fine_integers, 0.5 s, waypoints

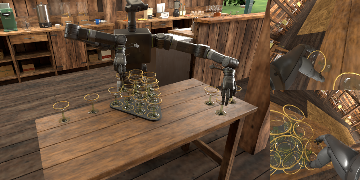R 418 -94 961, 0 -3 -100, 100 -8 0, 78, tips 15 2 124, 24 96 125, 6 95 125, -10 43 56, -22 42 51. L 594 505 843, 0 -1 -100, -93 37 -1, 96, tips 15 12 123, 24 -106 124, 6 -106 125, -10 -40 66, -22 -39 59. Base. Camera 1598 -119 1423, -90 8 -43, 9 100 -2
41758,-9423,96064,22980,21125,-275,7846,1523,210,12435,2373,9568,12526,631,9545,12541,-1001,4320,5560,-2196,4218,5066,59389,50506,84282,17641,-25988,104,9600,1530,1242,12288,2394,-10569,12402,584,-10614,12539,-1016,-4001,6618,-2164,-3857,5907,0,0,0

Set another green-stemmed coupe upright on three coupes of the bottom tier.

41781,-9431,95972,22982,21136,-305,8177,1519,87,12433,2373,9682,12523,621,9797,12547,-1039,4278,5578,-2159,4218,5063,59387,50510,84261,17639,-25983,93,7699,1541,315,12462,2390,-9449,12574,680,-8921,12538,-1024,-4001,6565,-2137,-3861,5915,2,11,-3
